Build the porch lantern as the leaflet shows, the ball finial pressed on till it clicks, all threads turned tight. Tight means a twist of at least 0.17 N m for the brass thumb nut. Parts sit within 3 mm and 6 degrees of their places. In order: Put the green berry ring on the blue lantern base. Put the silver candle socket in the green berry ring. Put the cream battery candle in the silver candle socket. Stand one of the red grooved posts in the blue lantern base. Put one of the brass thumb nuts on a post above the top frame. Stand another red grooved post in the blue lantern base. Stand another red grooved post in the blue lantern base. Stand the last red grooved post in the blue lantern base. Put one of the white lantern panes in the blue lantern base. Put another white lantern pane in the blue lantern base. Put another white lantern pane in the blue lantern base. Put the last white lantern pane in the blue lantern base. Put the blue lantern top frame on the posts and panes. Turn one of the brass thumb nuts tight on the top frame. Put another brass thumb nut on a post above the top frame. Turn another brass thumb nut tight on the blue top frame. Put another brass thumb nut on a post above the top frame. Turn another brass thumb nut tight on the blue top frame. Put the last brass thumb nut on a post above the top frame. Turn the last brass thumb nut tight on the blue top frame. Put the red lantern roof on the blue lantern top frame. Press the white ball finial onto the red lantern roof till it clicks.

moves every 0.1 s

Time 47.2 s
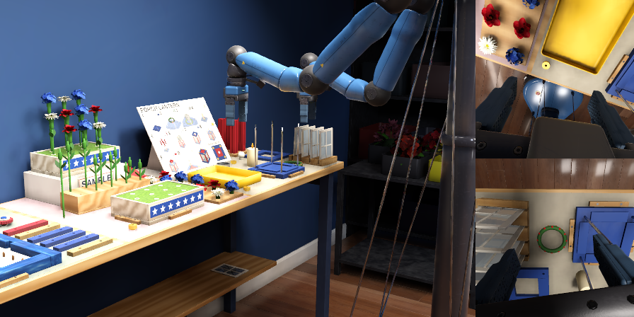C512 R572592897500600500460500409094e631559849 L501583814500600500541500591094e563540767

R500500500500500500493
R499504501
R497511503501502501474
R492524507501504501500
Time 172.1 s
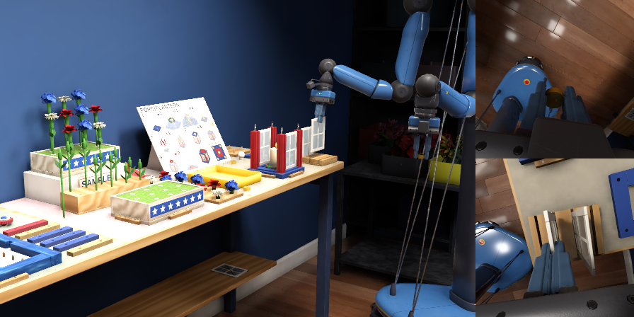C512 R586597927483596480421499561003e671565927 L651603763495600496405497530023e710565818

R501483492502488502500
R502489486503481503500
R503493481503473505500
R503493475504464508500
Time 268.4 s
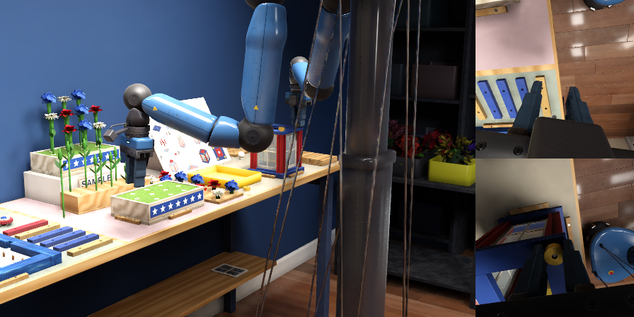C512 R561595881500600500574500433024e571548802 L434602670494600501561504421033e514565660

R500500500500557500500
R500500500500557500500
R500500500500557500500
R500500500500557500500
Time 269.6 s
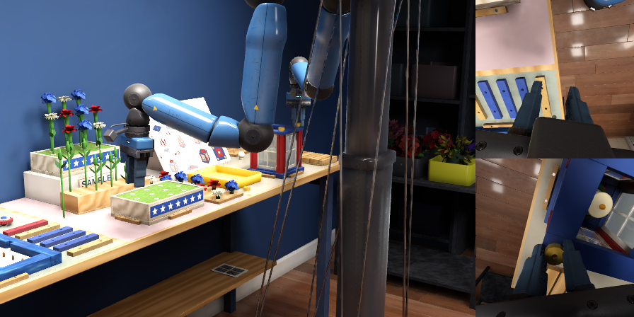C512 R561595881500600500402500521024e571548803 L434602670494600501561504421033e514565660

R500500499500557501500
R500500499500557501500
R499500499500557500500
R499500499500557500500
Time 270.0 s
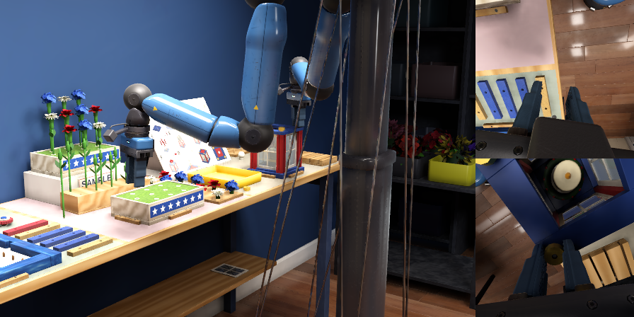C512 R561595881500600500453500588024e571548802 L434602670494600501561504421033e514565660

R499500500500557501500
R499500500500558501500
R499500500500557500500
R499500500500553500500
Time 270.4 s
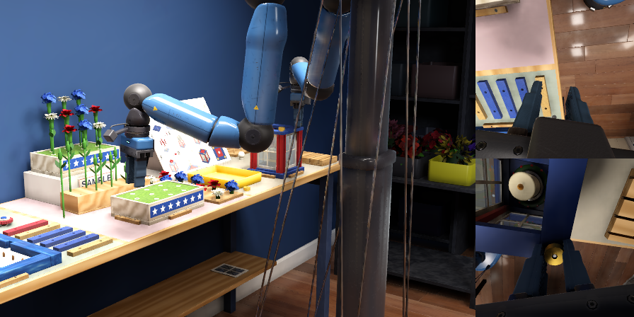C512 R561595881500600500537500593024e571548803 L435602670494600501561504421033e514565660

R499500500500533501500
R499500500500512501500
hold
hold
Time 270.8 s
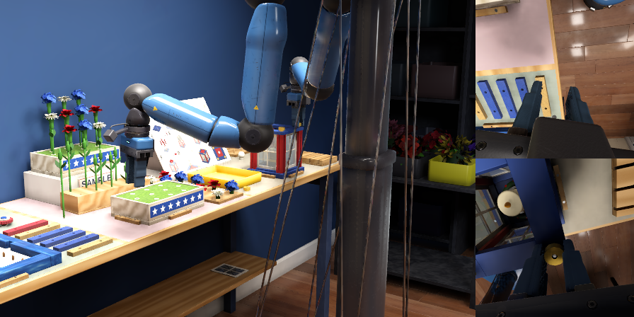C512 R561595881500600500563500577024e571549802 L435602670494600501561504421033e514565660

R499500500500499500510
R499500500500499500507
hold
hold
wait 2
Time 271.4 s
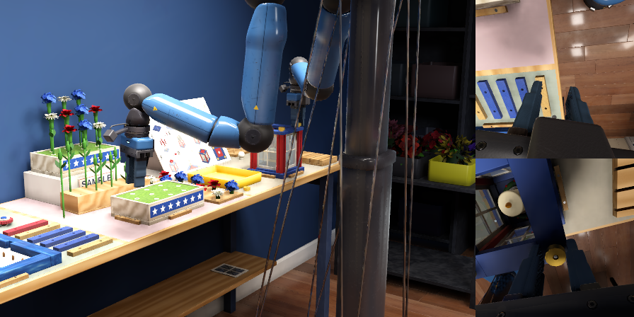C512 R560595881500600500563500578031e571549802 L434602670494600501561504421033e514565660

R501500500500496500500
R501499500500476500500
R501499500500454500500
R500500500500445500500
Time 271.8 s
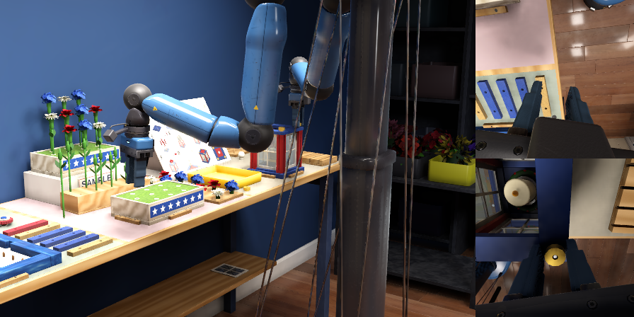C512 R561595881500600500531500595031e571549802 L434602670494600501561504421033e514565660

R500500500500443500500
R500500500500443500500
R500499500500443500500
R500499500500443500500
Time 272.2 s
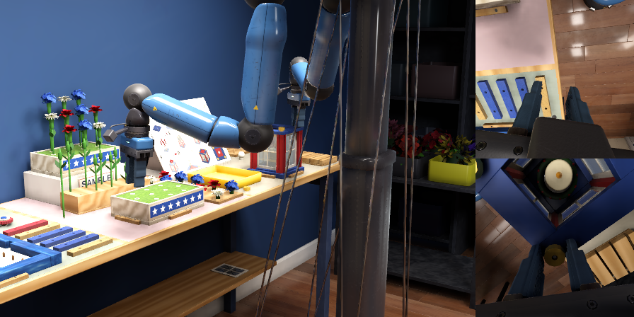C512 R561596881500600500457500590031e571548803 L434602670494600501561504421033e514565660

R500500500500443500500
R500500500500443500500
R500500500500443500500
R500500499500443500500
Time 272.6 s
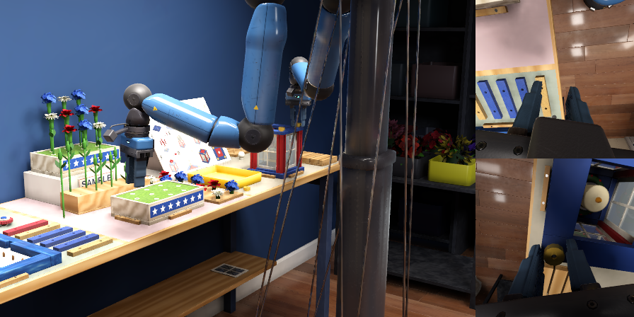C512 R560595881500600500401500515031e571548803 L434602670494600501561504421033e514565660

R500500499500442500500
R501499500500443500500
R501499500500443500500
R500500500500443500500
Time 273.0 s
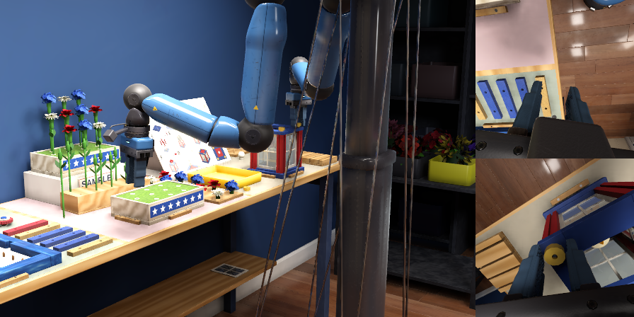C512 R561595881500600500425500434031e571548803 L434602670494600501561504421033e514565660

R500500500501443500500
R500500500501443500500
R500500500500443500500
R500499500500443500500
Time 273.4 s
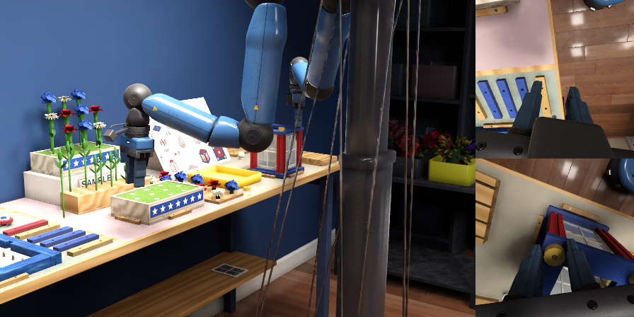C512 R561596881500600500503500400031e571548803 L434602670494600501561504421033e514565660

R500499500500443500500
R500500499500443500500
R500500500501443500500
R500500500501443500500
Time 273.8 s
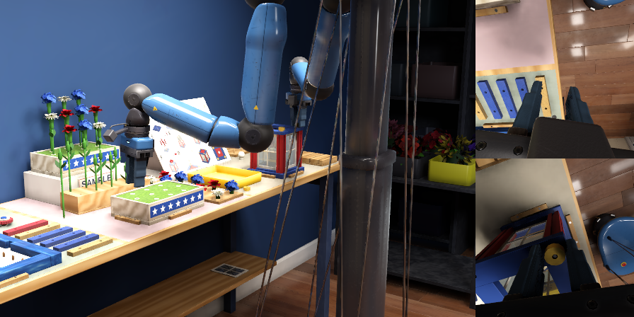C512 R560595881500600500578500438031e571548803 L434602670494600501561504421033e514565660

R500500500500447500469
R500500500500467500500
R500499500500488500500
hold
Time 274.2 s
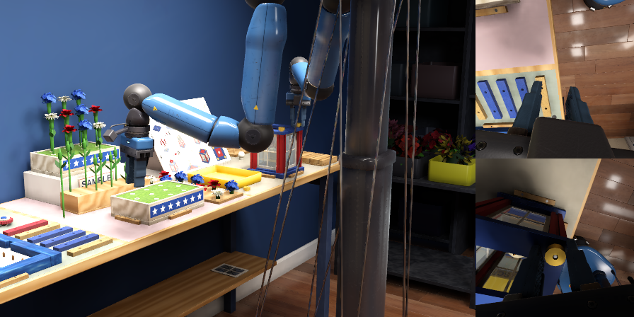C512 R560595881500600500599500485031e571548803 L434602670494600501561504421033e514565660

hold
hold
R500500500500504500500
R500500500500525500500
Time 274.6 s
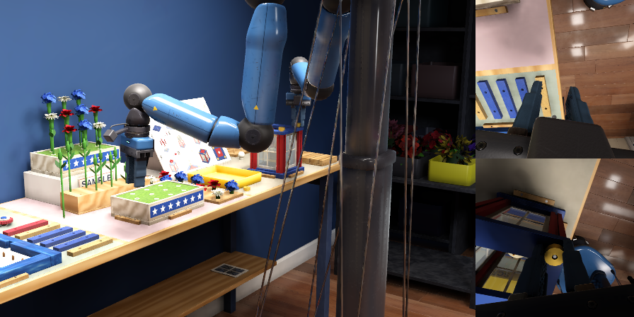C512 R561595881500600500598500483024e571548803 L434602670494600501561504421033e514565660

R500500500500546500500
R500500500500555500500
R500500500500557500500
R500500500500557500500
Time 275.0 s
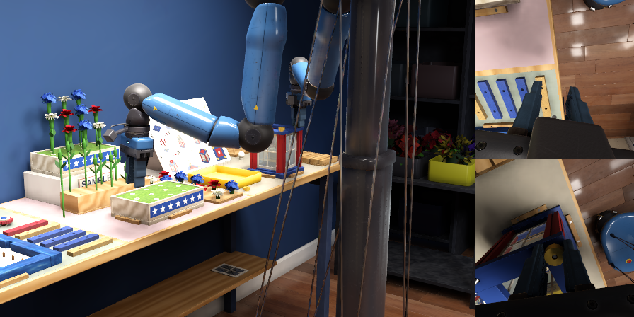C512 R561595881500600500558500419024e571548803 L434602670494600501561504421033e514565660

R500500500500557500500
R500500500500557500500
R500500500500557500500
R500500500500558500500
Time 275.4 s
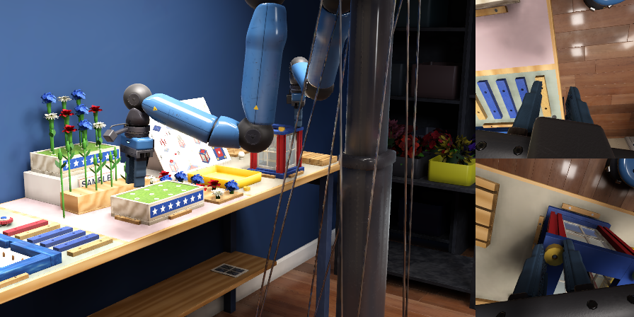C512 R561595881500600500486500401024e571548803 L434602670494600501561504421033e514565660

R500500500500558500500
R500500500500557500500
R500500500500557500500
R500500500500557501500
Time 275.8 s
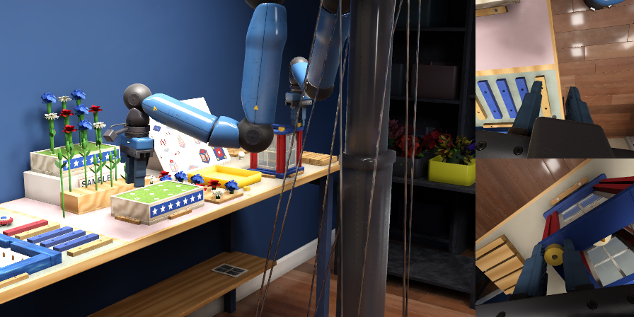C512 R561595881500600500415500447024e571548802 L434602670494600501561504421033e514565660

R500500500500557501500
R500500500499557500500
R500500500499557500500
R500500500500558500500
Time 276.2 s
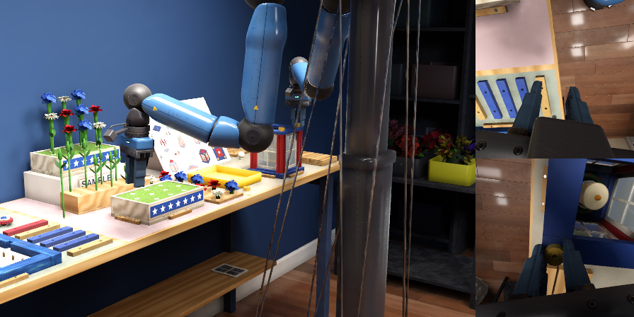C512 R561596881500600500409500541024e571548803 L434602670494600501561504421033e514565660

R500500500500558500500
R500500500500557500500
R500500500500557500500
R500500500500557500500
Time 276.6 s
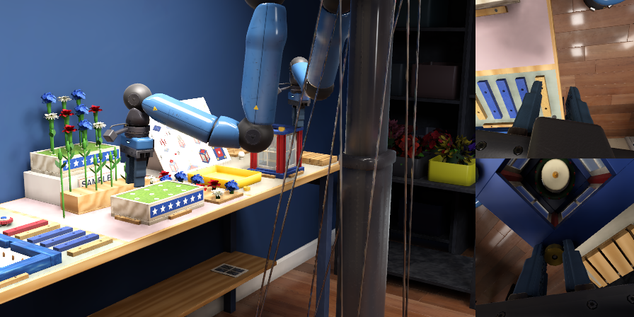C512 R561596881500600500474500596024e571548803 L434602670494600501561504421033e514565660

R500500500500557500500
R500500500500557500500
R500500500500553500510
R500500500500533500507
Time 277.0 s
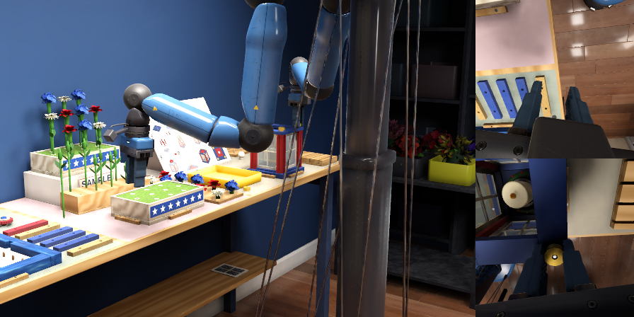C512 R561596881500600500555500584024e571548803 L434602670494600501561504421033e514565660

R500500500500512500500
hold
hold
hold
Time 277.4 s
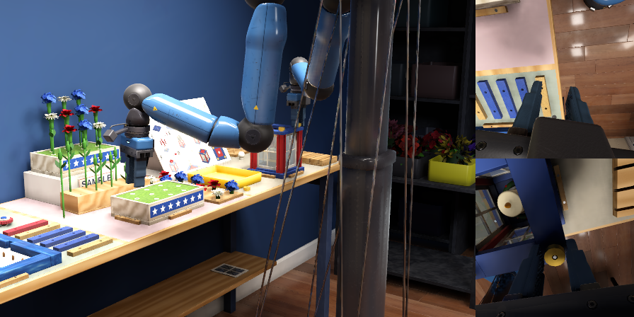C512 R561596881500600500563500578031e571548803 L434602670494600501561504421033e514565660

R500499500500496500500
R500499499500475500500
R500500499500454500500
R500500500500445500500
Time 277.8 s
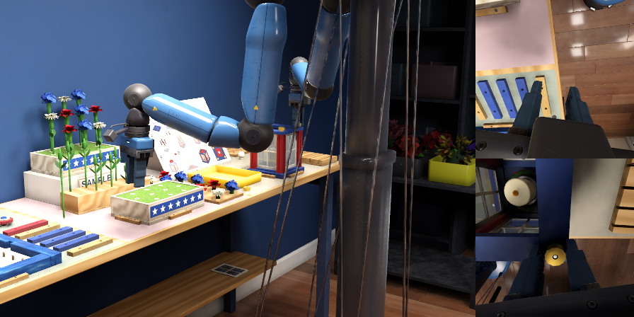C512 R561596881500600500541500591031e571548802 L434602670494600501561504421033e514565660

R500500500500443500500
R500500500500443500500
R500500500500443500500
R500499500500443500500
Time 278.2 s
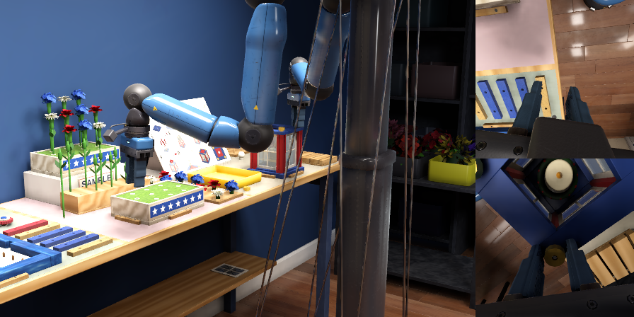C512 R560596881500600500448500585031e571548803 L434602670494600501561504421033e514565660

R500499500500443500500
R500500500500443500500
R500500500500442500500
R500500500500443500500
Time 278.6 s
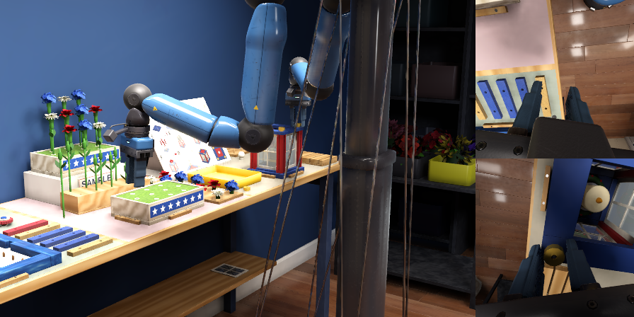C512 R560596881500600500403500525031e571548803 L434602670494600501561504421033e514565660

R501499500500443500500
R501499500500443500500
R500500500500443500500
R500500499500443500500
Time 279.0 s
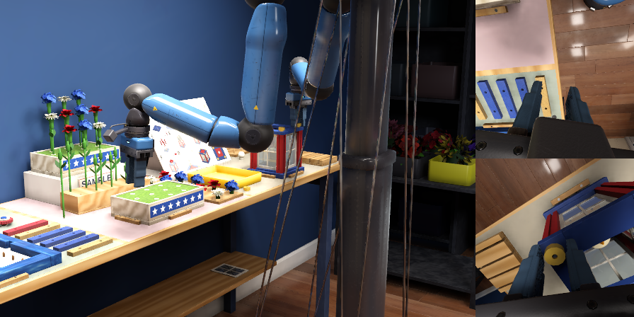C512 R561596881500600500418500442031e571548803 L434602670494600501561504421033e514565660

R500500499500443500500
R500500500500443500500
R500500500500443500500
R500499500500443500500
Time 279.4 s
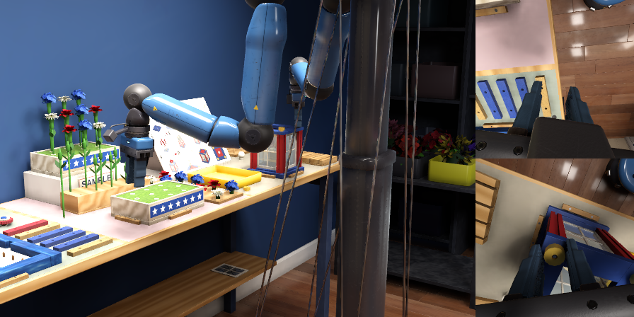C512 R561596881500600500492500400031e571548803 L434602670494600501561504421033e514565660

R500499500500443500500
R500500500500443501500
R500500500500442501500
R500500500501443500500
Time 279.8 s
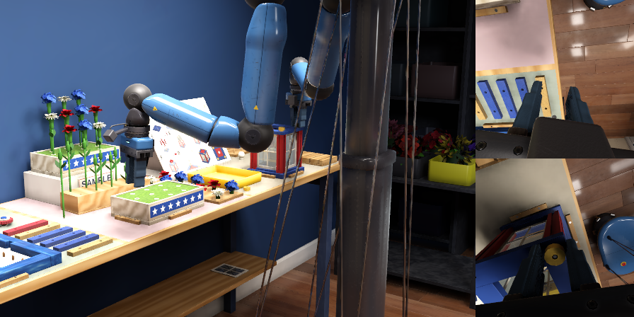C512 R560596881499600499579500438031e571548803 L434602670494600501561504421033e514565660

R500500500501447500500
R500500499500467500500
R501499500500489500500
hold
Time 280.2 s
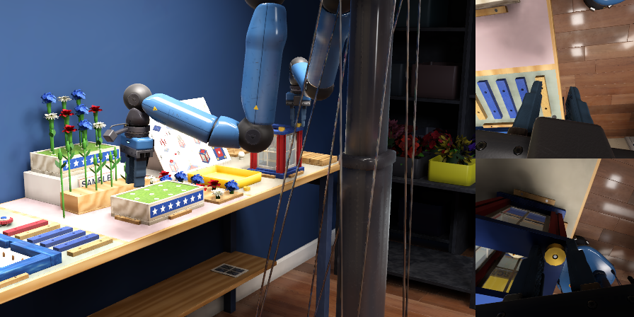C512 R561596881500600500599500484031e571548803 L434602670494600501561504421033e514565660

R500500500500500500500
R500500500500500500469
hold
hold
hold
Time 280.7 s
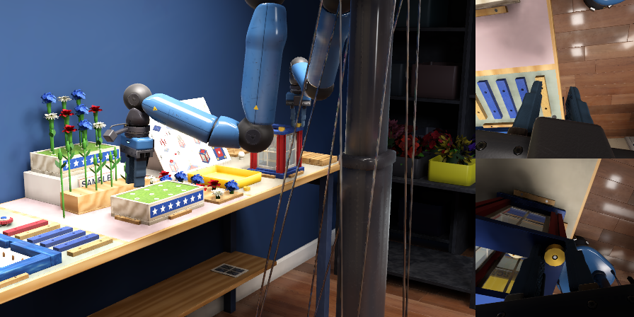C512 R561596881500600500599500484023e571548803 L434602670494600501561504421033e514565660

hold
hold
R500499499500504500500
R500499499500523500500
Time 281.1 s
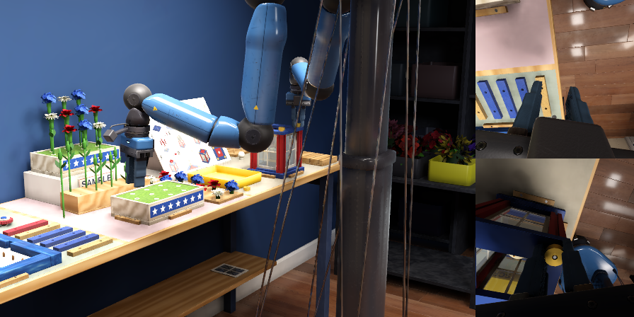C512 R561596881500600500597500477022e571548803 L434602670494600501561504421033e514565660

R500500500500543500500
R500500500500552500500
R500499500500554500500
R500499500500555500500
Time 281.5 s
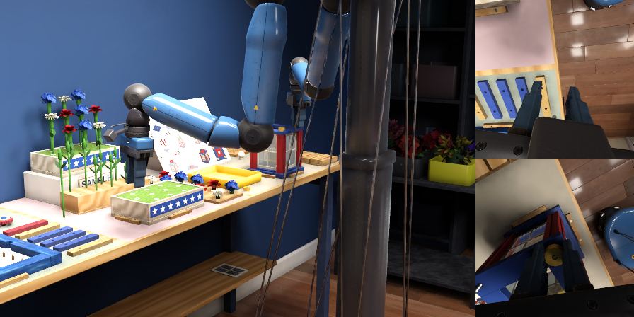C512 R561596881500600500553500415022e571548803 L434602670494600501561504421033e514565660

R500500500500555500500
R500500500500554500500
R500500500500554500500
R500500500500555500500
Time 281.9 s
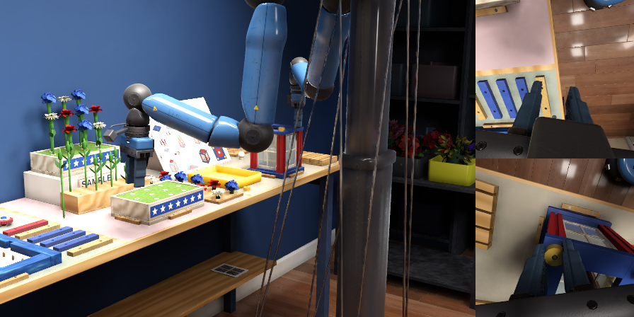C512 R561596881500600500472500404022e571549802 L434602670494600501561504421033e514565660

R500499500499555500500
R500499500499554500500
R500500500500554500500
R500500500500554501500
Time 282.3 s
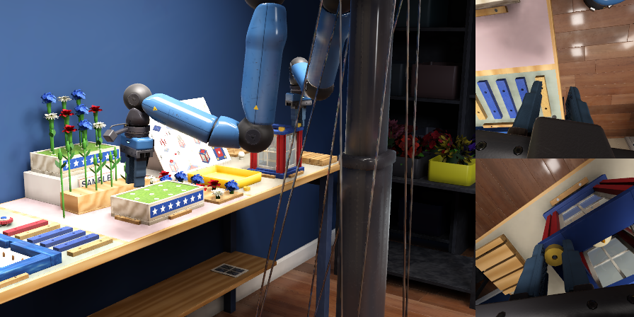C512 R561596881500600500410500455022e571548802 L434602670494600501561504421033e514565660

R500500500500555501500
R500500500500555500500
R500499500500554500500
R500500500500554501500
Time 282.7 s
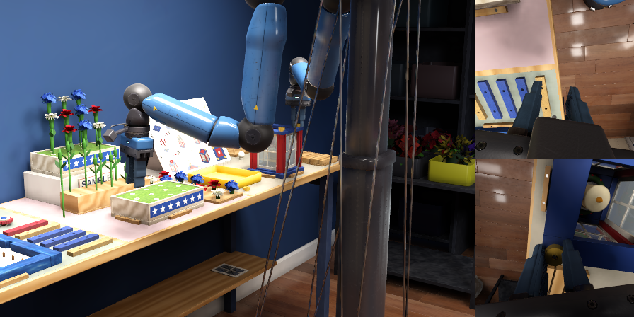C512 R561596881500600500407500536022e571548802 L434602670494600501561504421033e514565660

R500500500500554501500
R500500500500555500500
R500500500500554500500
R500500500500548500500
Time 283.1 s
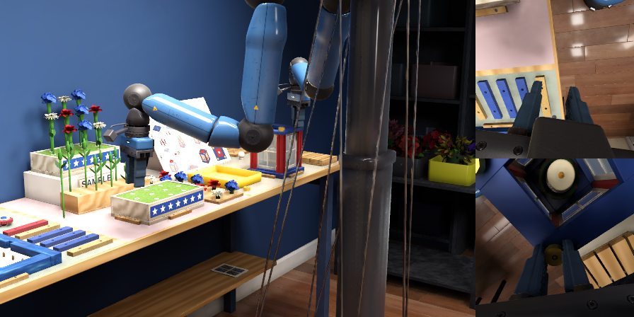C512 R561596881500600500462500593022e571548803 L434602670494600501561504421033e514565660

R500499500500542500500
R500499500500540500500
R500499500500540500500
R500499500500541500500
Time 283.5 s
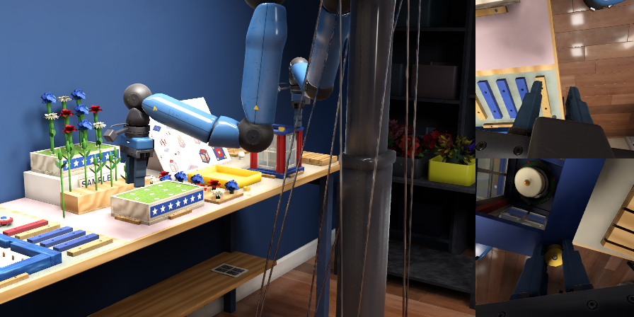C512 R560596881500600500520500598023e571548803 L434602670494600501561504421033e514565660

R500499500500538500500
R500500500500524500500
R500500500500510500500
hold
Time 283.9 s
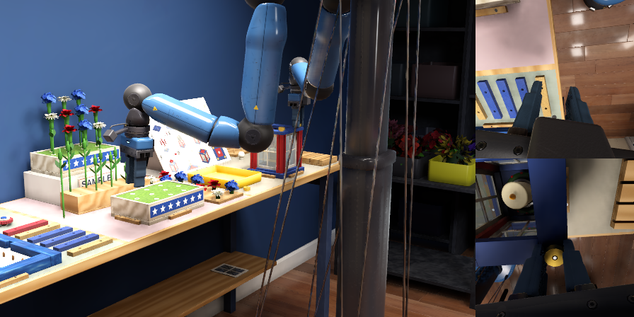C512 R560596881500600500547500588024e571548803 L434602670494600501561504421033e514565660

hold
R501500499500500500510
R501500499500500500509
hold
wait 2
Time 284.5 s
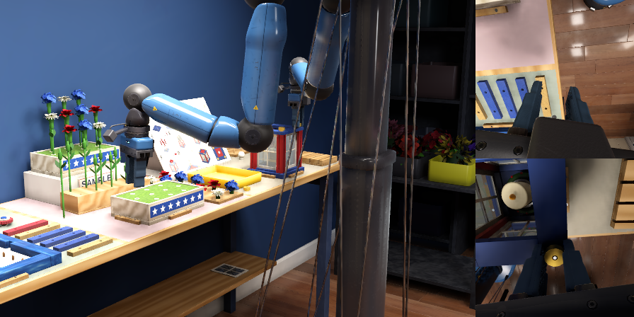C512 R560596881500600500548500588024e571548803 L434602670494600501561504421033e514565660

hold
hold
R500499500
R499497500
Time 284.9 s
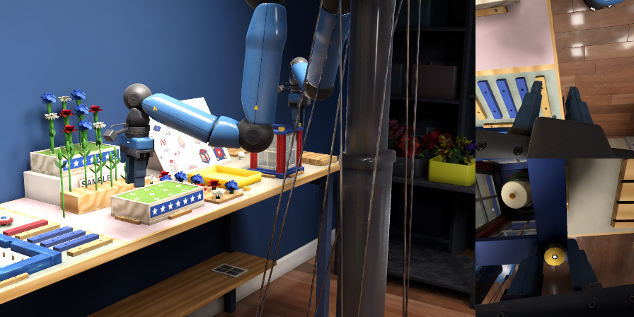C512 R561596881500600500548500588033e571548803 L434602670494600501561504421033e514565660

R498488498500498500500
R496480494500495500500
R490482485501487500500
R484488476502478500500
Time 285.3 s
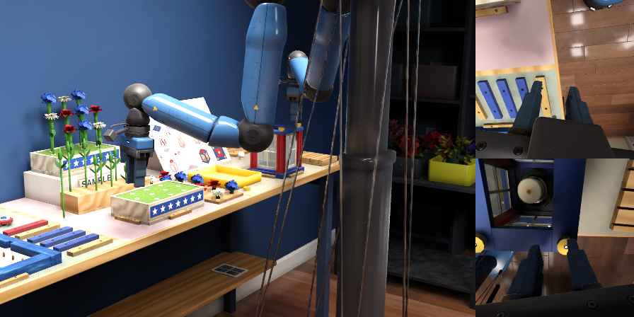C512 R558589878500600501539499592033e570550801 L434602670494600500561504421033e514565660

R478489468506470500500
R474489463510465501500
R470491458511461500500
R468494455510459499500
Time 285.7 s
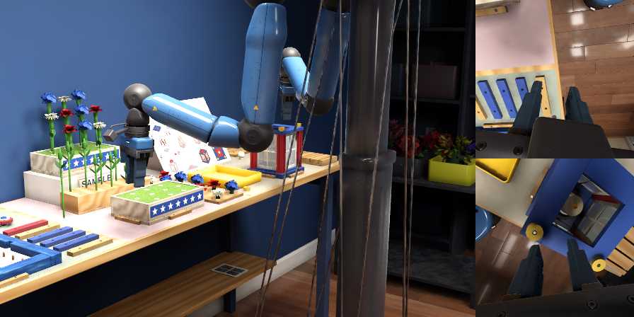C512 R547585862496599513488486598033e569559783 L434602670494600500561504421033e514565660

R466498452507457497500
R466500451505456496500
R466500451505456496500
R465502451504456496500
